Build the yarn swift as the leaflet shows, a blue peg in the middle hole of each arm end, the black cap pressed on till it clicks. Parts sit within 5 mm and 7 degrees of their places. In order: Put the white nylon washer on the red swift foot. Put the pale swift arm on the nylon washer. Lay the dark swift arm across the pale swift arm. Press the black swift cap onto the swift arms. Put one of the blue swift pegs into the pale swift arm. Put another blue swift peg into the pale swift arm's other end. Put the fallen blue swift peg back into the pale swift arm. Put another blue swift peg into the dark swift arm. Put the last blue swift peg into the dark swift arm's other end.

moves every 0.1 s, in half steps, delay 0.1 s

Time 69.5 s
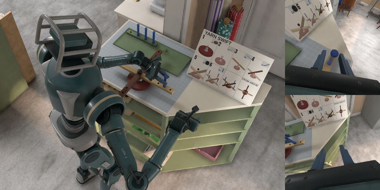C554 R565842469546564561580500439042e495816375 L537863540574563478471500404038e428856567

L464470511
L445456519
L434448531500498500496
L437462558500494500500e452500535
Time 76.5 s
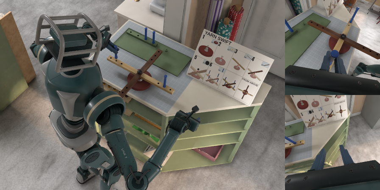C554 R565842469547564561580500439042e495817375 L467855589573565478471500404013e357842583

L499510497
L500512500
L500512500
L500510500
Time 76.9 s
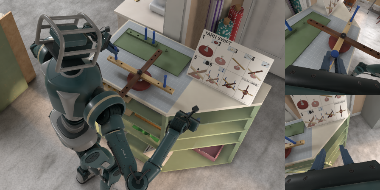C554 R565842469547564561580500439042e495817375 L467857588573565477471499404013e357843582

L500510500
hold
hold
hold
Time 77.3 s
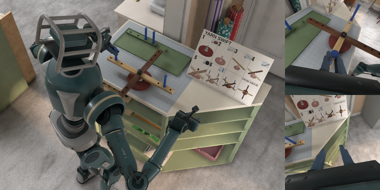C554 R565842469547564561580500439042e495817375 L467859588573565477471499404013e357843582

L500500500
L500504500499500502500
L500508500
L499508502
L500510500
L500510500
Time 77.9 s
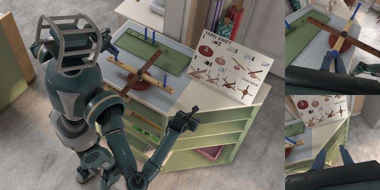C554 R565842469546564561580500439042e495817375 L467860588572565477471499404013e357844582

L500510500
L500508500
hold
L500502500500500500525
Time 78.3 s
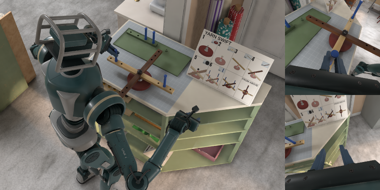C554 R565842469546564561580500439042e495817375 L467862588572565477471499404013e357844581

hold
hold
hold
hold
